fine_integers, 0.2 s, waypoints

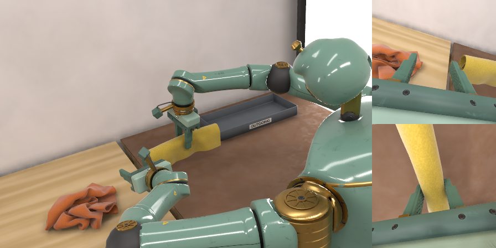R 653 -73 965, 16 -5 -99, 95 -27 17, 38. L 653 145 986, 95 -25 -21, -25 -97 0, 63. Base. Camera -167 816 1653, 59 -66 -46, -77 -63 -10
65288,-7296,96455,23919,18094,1390,3839,65307,14527,98635,23005,-2964,18677,6335,0,0,0

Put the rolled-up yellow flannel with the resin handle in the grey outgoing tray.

65273,-7301,96523,23915,18095,1399,2839,65293,14511,98648,23007,-2972,18679,6335,0,-1,174
